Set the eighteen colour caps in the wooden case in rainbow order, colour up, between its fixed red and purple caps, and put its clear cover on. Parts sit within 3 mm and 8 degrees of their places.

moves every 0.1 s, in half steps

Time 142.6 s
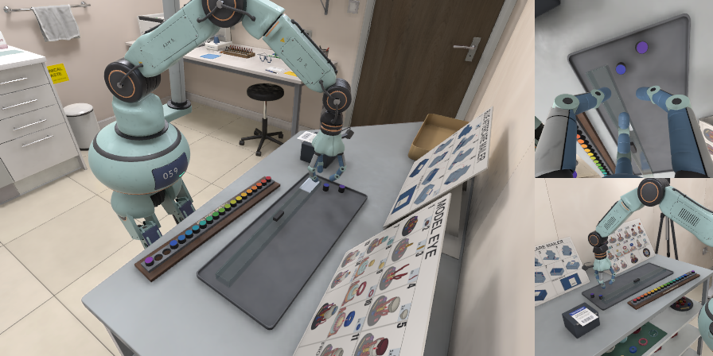C536 R551629434499600500512500401042t500471646i525514646m475515647e482516450

R552532531500534498500
R535540520500522498500
R517542511500510498500
R504526502500504500500
R500508500
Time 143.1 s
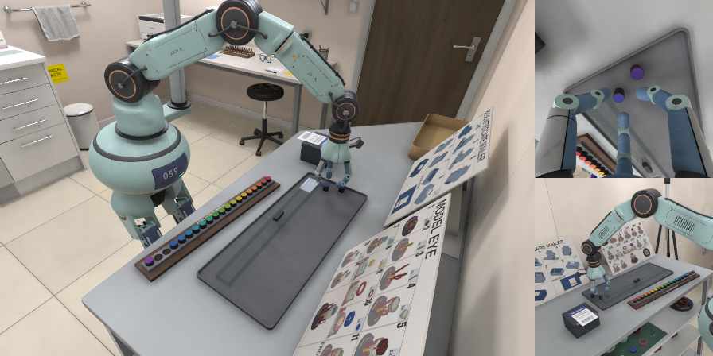C536 R559638439499600500493500400042t500471646i525514646m475515647e488526452

hold
hold
R502510500
R502522498
R502526498
R502522500
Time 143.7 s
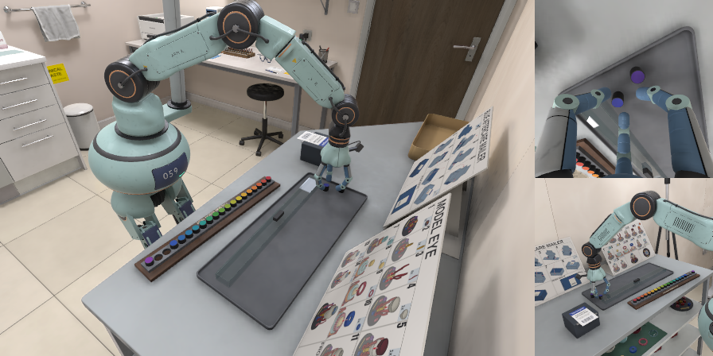C536 R559642439500600500494500400042t500471646i525514646m475515647e489529452

R500512500
R500504500
hold
hold
Rt500505501i505503500m504497501
Rt500504502i508505502m503498501
